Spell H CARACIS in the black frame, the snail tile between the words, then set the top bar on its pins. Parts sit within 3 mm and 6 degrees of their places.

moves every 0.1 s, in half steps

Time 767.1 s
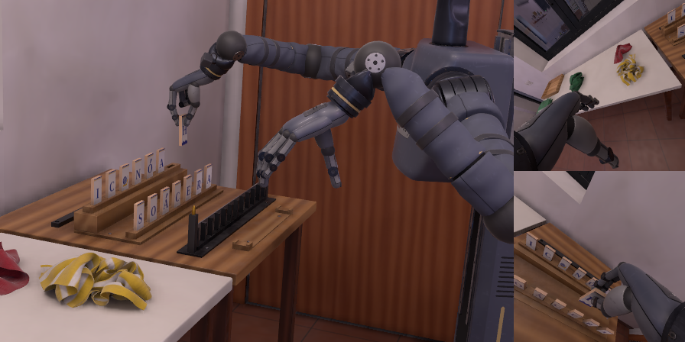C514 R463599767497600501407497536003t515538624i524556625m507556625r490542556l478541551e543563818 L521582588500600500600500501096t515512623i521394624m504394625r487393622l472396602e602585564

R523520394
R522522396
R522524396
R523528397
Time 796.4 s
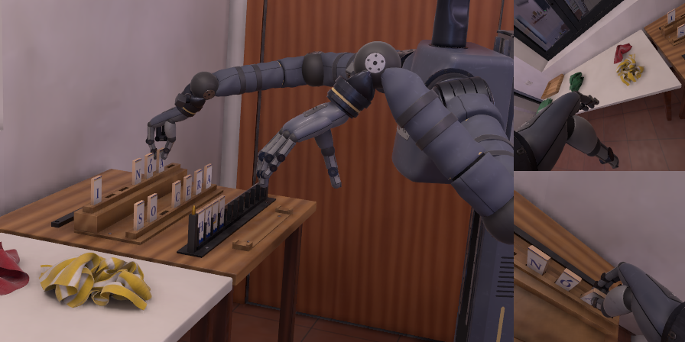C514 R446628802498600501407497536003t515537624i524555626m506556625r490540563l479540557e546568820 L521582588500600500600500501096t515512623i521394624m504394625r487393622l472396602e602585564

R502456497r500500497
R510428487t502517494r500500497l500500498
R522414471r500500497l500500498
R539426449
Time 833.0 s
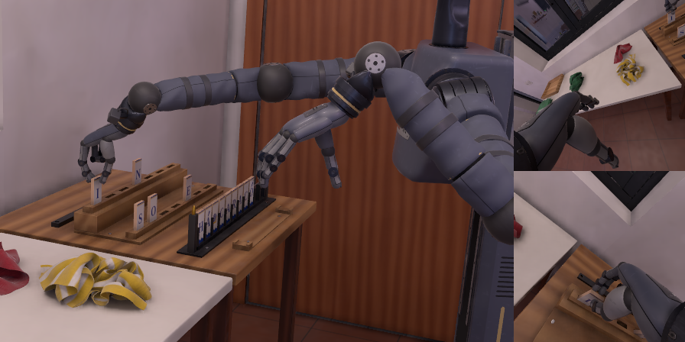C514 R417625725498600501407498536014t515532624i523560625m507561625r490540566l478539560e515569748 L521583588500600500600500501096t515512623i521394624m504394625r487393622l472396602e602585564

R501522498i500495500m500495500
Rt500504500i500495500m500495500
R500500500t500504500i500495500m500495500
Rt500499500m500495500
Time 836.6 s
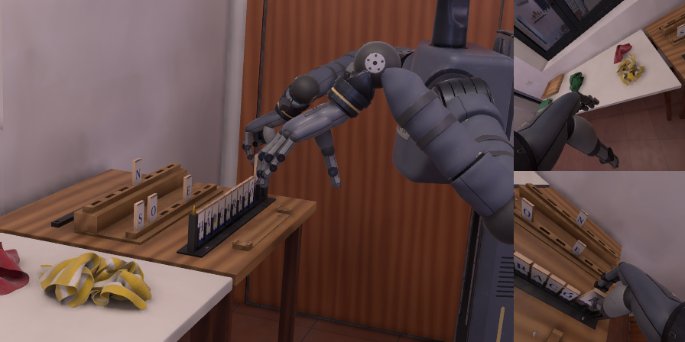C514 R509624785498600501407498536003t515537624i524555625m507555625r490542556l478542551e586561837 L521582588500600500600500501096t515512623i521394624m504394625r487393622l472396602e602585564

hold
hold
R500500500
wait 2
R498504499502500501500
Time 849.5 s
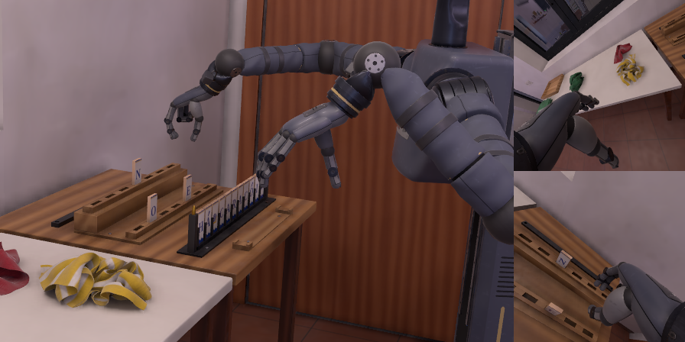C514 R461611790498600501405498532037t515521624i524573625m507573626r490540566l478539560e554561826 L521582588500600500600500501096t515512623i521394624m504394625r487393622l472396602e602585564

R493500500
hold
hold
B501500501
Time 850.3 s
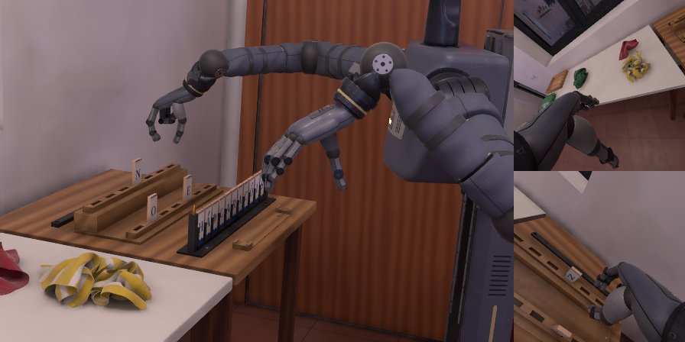C514 R449612779498600500403498525037t515521624i524573625m507573626r490540566l478539560e542561822 L523583582500600500600500508096t515512623i521394624m504394625r487393622l472396602e605585564

R500500500 L498502499
hold
hold
hold
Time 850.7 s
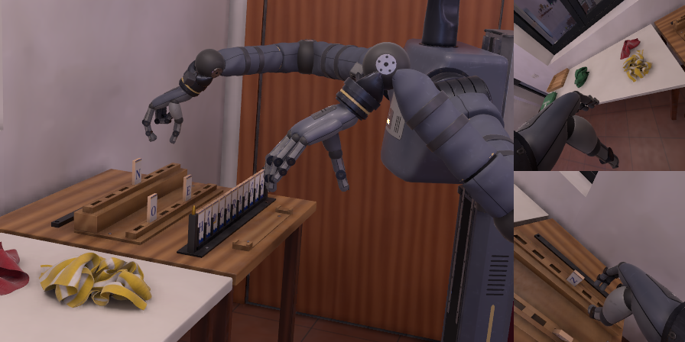C514 R449611779498600501403498524037t515521624i524573625m507573626r490540566l478539560e539561821 L524582582500600500600500508096t515512623i521394624m504394625r487393622l472396602e605585563

hold
hold
hold
hold
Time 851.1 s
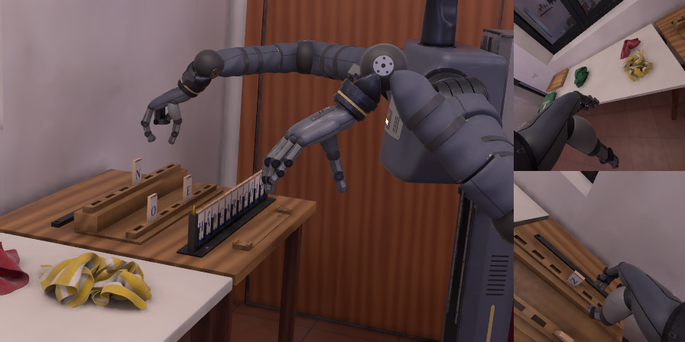C514 R449611779498600501403498524037t515521624i524573625m507573626r490540566l478539560e539561821 L523582582500600500600500508096t515512623i521394624m504394625r487393622l472396602e605585563

hold
L498500499
R487500500500502500500
R466500502500504500500
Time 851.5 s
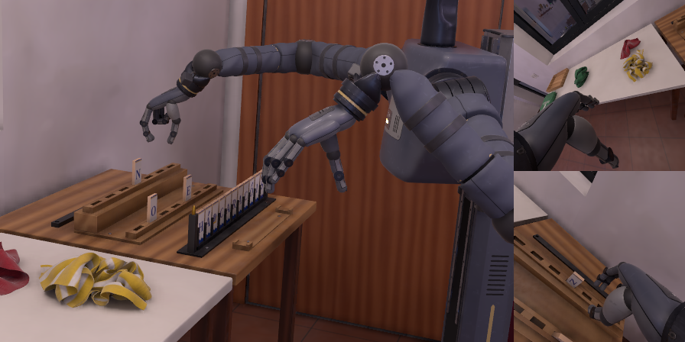C514 R447611779498600501403498525037t515521624i524573625m507573626r490540566l478539560e538561821 L523582582500600500600500508096t515512623i521394624m504394625r487393622l472396602e605585563

R436502504498506499500
R407506507500506497500
R392520506501506498500
R395538506500508500500
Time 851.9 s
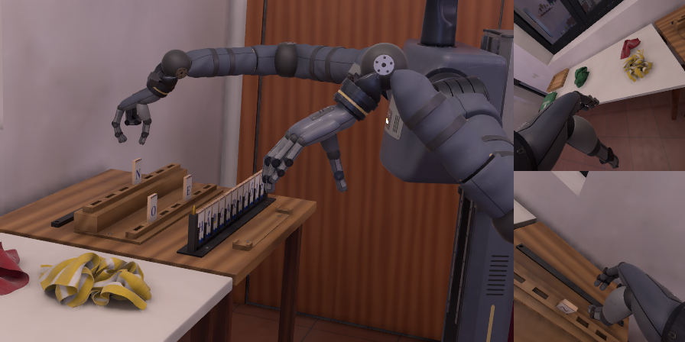C514 R427614780500600500404500529037t515521624i524573625m507573626r490540566l478539560e526562810 L523582582500600500600500508096t515512623i521394624m504394625r487393622l472396602e605585563

R415562506500508500500
R439584504500506503500 L502500501
R462600504500506503500
R482604504500508500500
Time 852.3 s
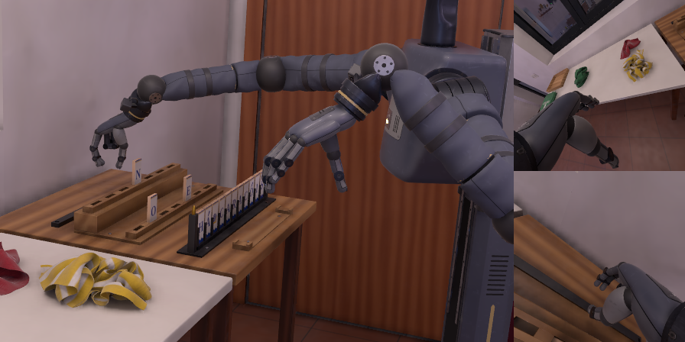C514 R416630781500600500406500534037t515521624i524573625m507573626r490540566l478539560e516570795 L523583582500600500600500508096t515512623i521394624m504394625r487393622l472396602e605585563

R493586502
R497554500502502501500
R500526500
R502512501
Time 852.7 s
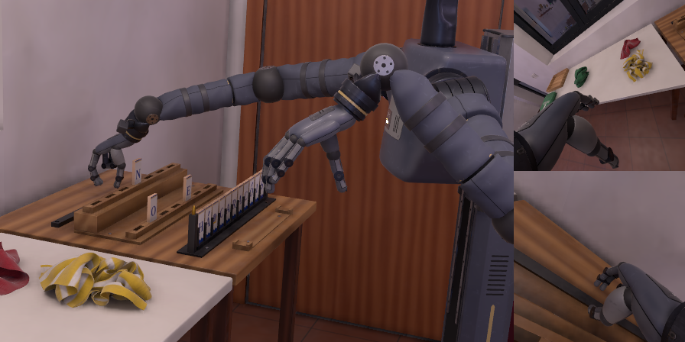C514 R415643781500600500407500536037t515521624i524573625m507573626r490540566l478539560e514576790 L523583582500600500600500508096t515512623i521394624m504394625r487393622l472396602e605585563

R502508501
hold
hold
hold
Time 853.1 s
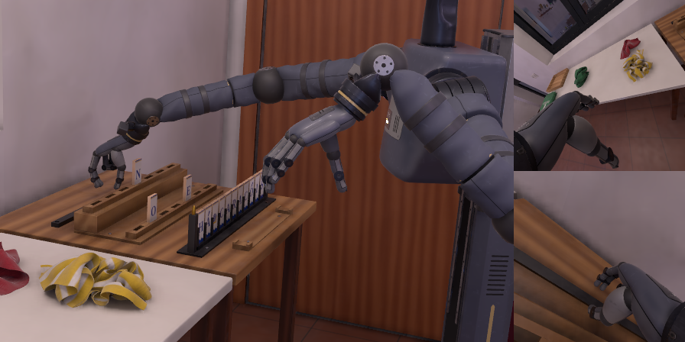C514 R415644781500600500407500536037t515521624i524573625m507573626r490540566l478539560e514576790 L523583582500600500600500508096t515512623i521394624m504394625r487393622l472396602e605585563

R502520501
R502540501t500504500i500496500m500495500
R502544501t500505500i500495500m500494500
R500532500t500505500i500495500m500494500
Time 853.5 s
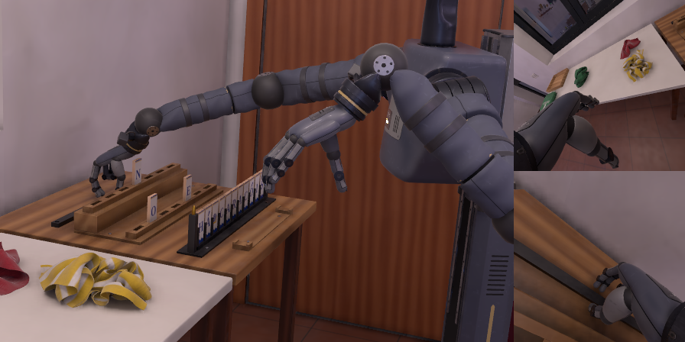C514 R415651781500600500407500536028t515525624i524569625m507568626r490540566l478539560e514579788 L523583582500600500600500508096t515512623i521394624m504394625r487393622l472396602e605585563

R500518500t500504500i500495500m500494499
R500508500t500504500i500495500m500494499
Rt500504500i500495500m500495500
Rt500505500i499495500m500495500
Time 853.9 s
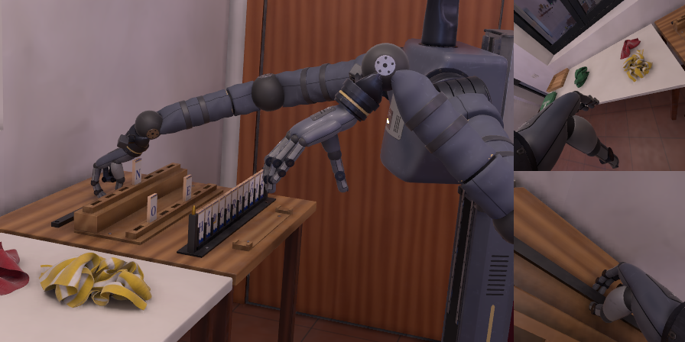C514 R415652781500600500407500536021t515527625i524563625m507562625r490540566l478539560e514581787 L523582582500600500600500508096t515512623i521394624m504394625r487393622l472396602e605585563

Rt500506500i499495500m500501500
Rt500507500i500495500
Rt500504499i500499500m500498500
Rt501510497i499496498m499494498r500500499l501500499
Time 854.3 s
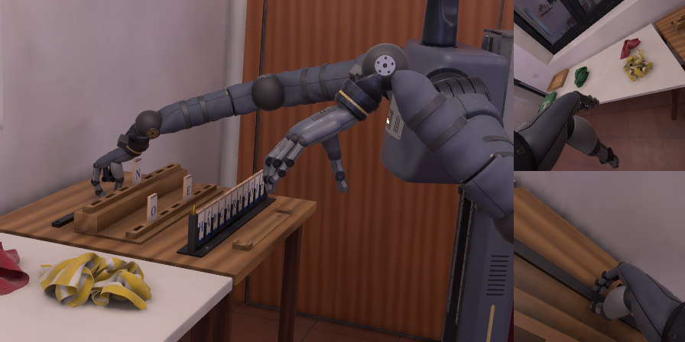C514 R415652781500600500407500536018t515528625i524560626m507561625r490540566l478539560e514580787 L523583582500600500600500508096t515512623i521394624m504394625r487393622l472396602e605585563

Rt502516495i498493497m499492497r500500497l501500497
Rt502521494i499491497m499492497
Rt502520494i499492497r500500497l501500497
Rr500500497
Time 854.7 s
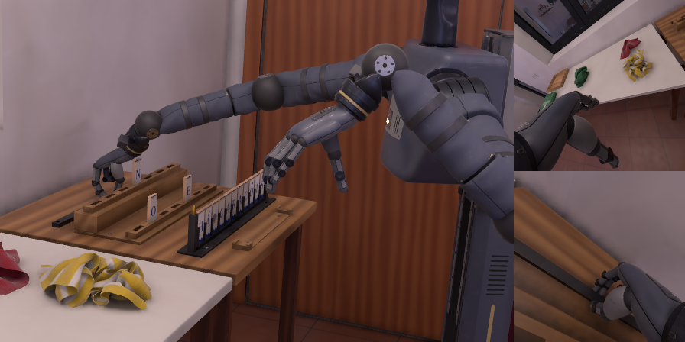C514 R415652781500600500407500536015t515529625i524559625m506559625r490540562l479539556e514580787 L523583582500600500600500508096t515512623i521394624m504394625r487393622l472396602e605585563

R500504503r500500497l500500498
R500488503r500500497l500500498
R499464502
R498428499m500492496r500501497l500501498
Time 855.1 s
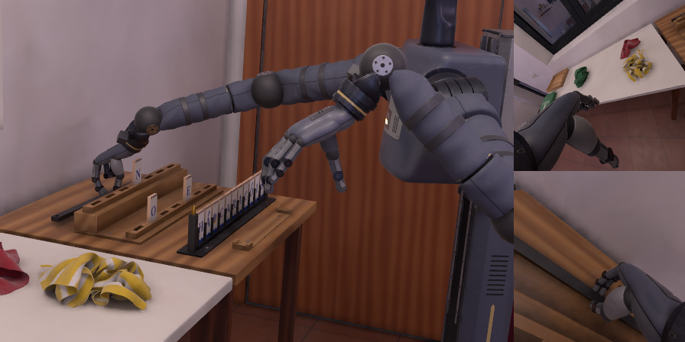C514 R415650781501600500407501536015t515530625i524560625m506560625r490540559l479539554e514579788 L522583582500600500600500508096t515512623i521394624m504394625r487393622l472396602e605585563

R501400498
R503388500
R507388498r499501499l500501498
R530398487
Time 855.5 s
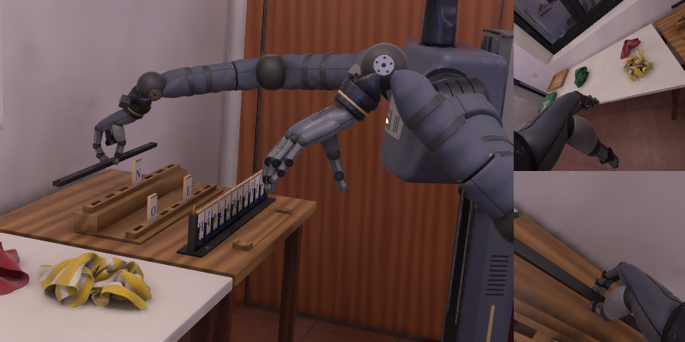C514 R416625781500600500407500536015t515530625i524560625m507560625r490541557l478541552e516569795 L523583582500600500600500508096t515512623i521394624m504394625r487393622l472396602e605585563

R557410475
R580430468r500502499l500501500
R592448462
R600466458
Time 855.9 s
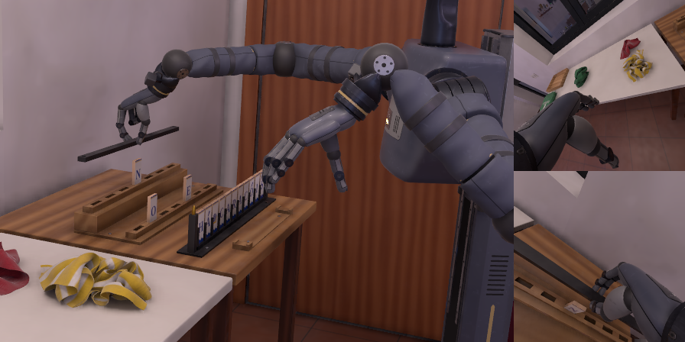C514 R433611774499600500407499536015t515530625i524560625m507560625r490543556l478542551e524561808 L523582582500600500600500508096t515512623i521394624m504394625r487393622l472396602e605585563

R602476455
R604484456
R605488454501500498500
R605494454
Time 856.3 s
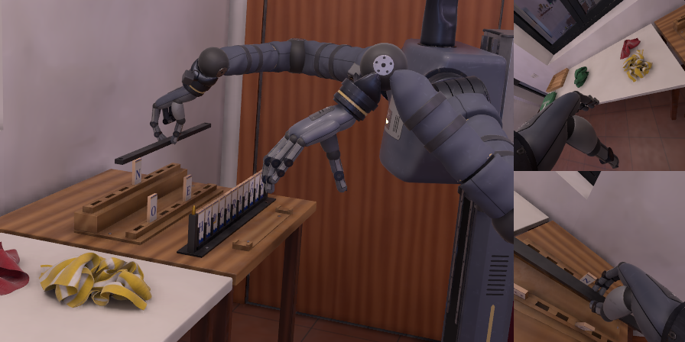C514 R456608764499600501407499536015t515530625i524560625m507560625r490543556l478542551e532560816 L523582582500600500600500508096t515512623i521394624m504394625r487393622l472396602e605585563

R605498454
R605504454
R605510454e510498507
R604516456e503498502
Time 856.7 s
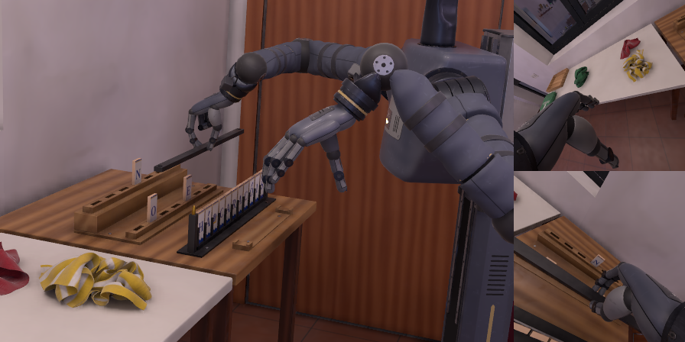C514 R478609755499600501407499536015t515530625i524560625m507560625r490543556l478542551e536560819 L523582582500600500600500508096t515512623i521394624m504394625r487393622l472396602e605585563

R601522456
R585536461
R563544470
R535540484
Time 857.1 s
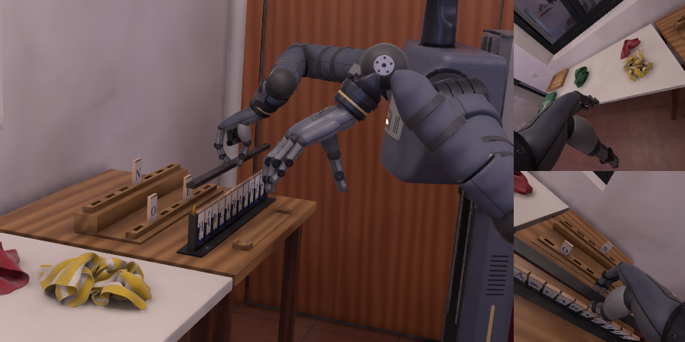C514 R494617748499600501407499536015t515530625i524560625m507560625r490543556l478542551e535563818 L523583582500600500600500508096t515512623i521394624m504394625r487393622l472396602e605585563

R512528494500500497500
R503516500
R500508500
hold
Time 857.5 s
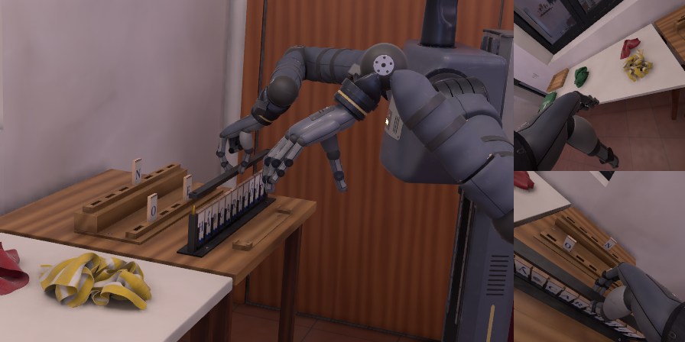C514 R495620748500600501407500536015t515530625i524560625m507560625r490543556l478542551e534565817 L523582582500600500600500508096t515512623i521394624m504394625r487393622l472396602e605585563

hold
hold
R500504500
R500510500
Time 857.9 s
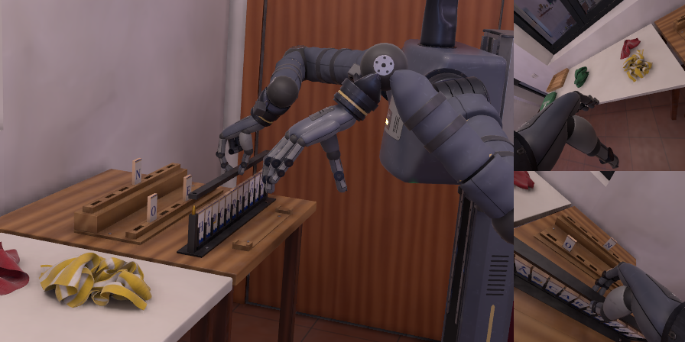C514 R495621748500600501407500536015t515530625i524560625m507560625r490543556l478542551e534565817 L523583582500600500600500508096t515512623i521394624m504394625r487393622l472396602e605585563

R500514500
R500512500500498500500
R500508500
hold
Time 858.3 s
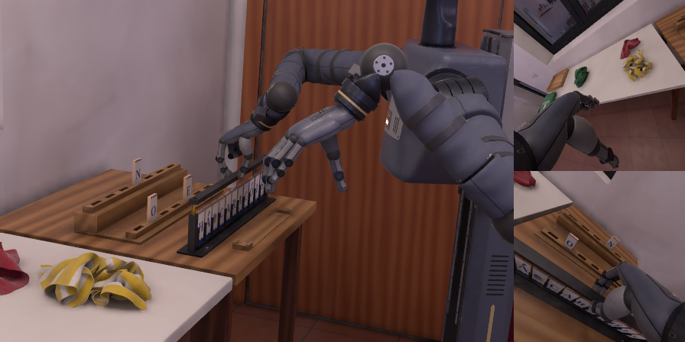C514 R494624748500600501406500535015t515530625i524560625m507560625r490543556l478542551e534566817 L523583582500600500600500508096t515512623i521394624m504394625r487393622l472396602e605585563

hold
R502498501
hold
hold
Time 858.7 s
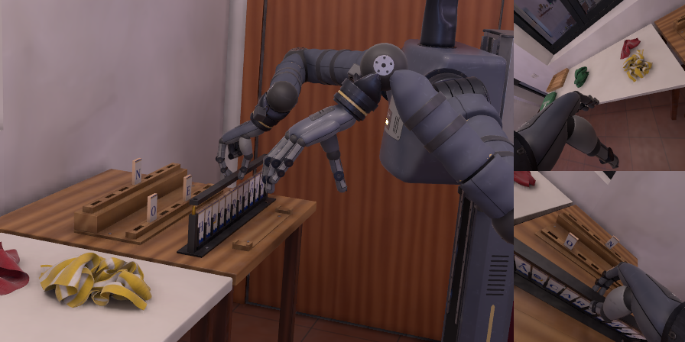C514 R495624748500600501406500535015t515530625i524560625m507560625r490543556l478542551e535566817 L523583582500600500600500508096t515512623i521394624m504394625r487393622l472396602e605585563

hold
R500500500
R500500500503500500500
R500502500
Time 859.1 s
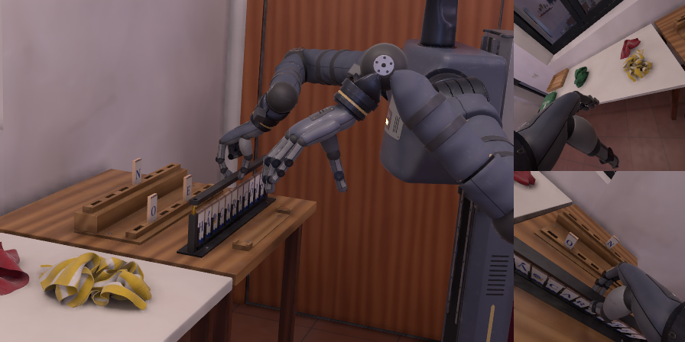C514 R495624748501600502406500535015t515530625i524560625m507560625r490543556l478542551e534566817 L523582582500600500600500508096t515512623i521394624m504394625r487393622l472396602e605585563

R498504499
R500506500
R500508500
R502506501
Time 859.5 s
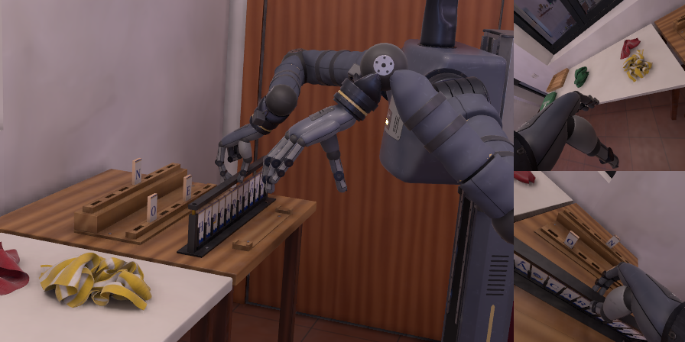C514 R494626748501600502406500535015t515530625i524560625m507560625r490543556l478542551e534567817 L523583582500600500600500508096t515512623i521394624m504394625r487393622l472396602e605585563

R500502500
hold
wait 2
R501506498
R501516498t500514496i499493498m500494498
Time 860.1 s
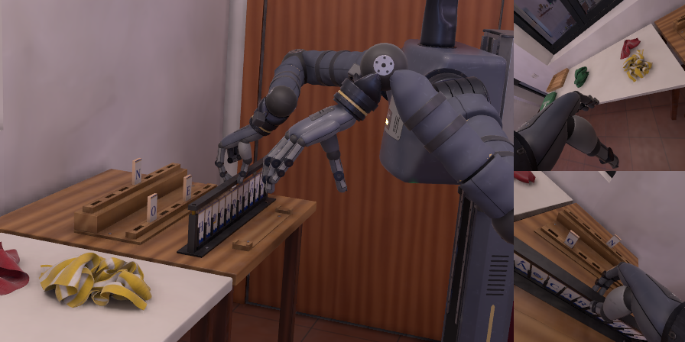C514 R494627748501600502406500535015t515530625i524560625m507560625r490543556l478542551e534567817 L523583582500600500600500508096t515512623i521394624m504394625r487393622l472396602e605585563

R500516500t500505499i500498499m500498499
R502510501t500499500i500501500m500501500
R502506501t500498500i500502500m500502500
Rt500497500i500503500m500503500
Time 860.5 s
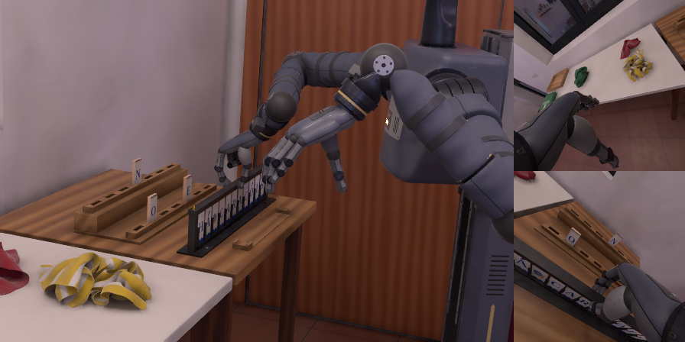C514 R494629748500600502406500535019t515528625i524561625m507561625r490543556l478542551e534569816 L523583582500600500600500508096t515512623i521394624m504394625r487393622l472396602e605585563

Rt500496500i500504500m500504500
R500496500t500493500i500510500m500510500r500498503l501498503
R500482500r500497504l500499503
R502464501r500498506l500499504
